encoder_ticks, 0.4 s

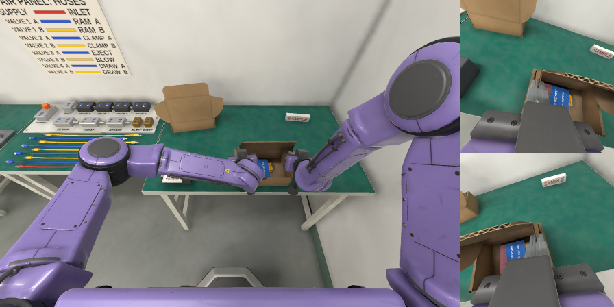R joints 137 -2 2 127 -6 51 -11, 545 -240 148, 81 -5 -59, -9 -99 -5, 2. L joints 85 11 73 101 -120 -101 140, 544 -38 148, 80 4 -60, 9 -99 5, 2. Torso joints 769. Base. Head 0 52. Camera 124 -1 698, 62 0 -79, 0 -100 0
3604,2021,2073,3488,1979,2628,1921,2,3017,2175,2884,3193,682,902,3643,2,769,0,0,2048,2047,2639

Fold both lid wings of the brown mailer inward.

3460,1949,2039,3502,1842,2995,1873,0,2969,2152,2785,3221,500,809,3786,0,768,0,0,2048,2047,2638
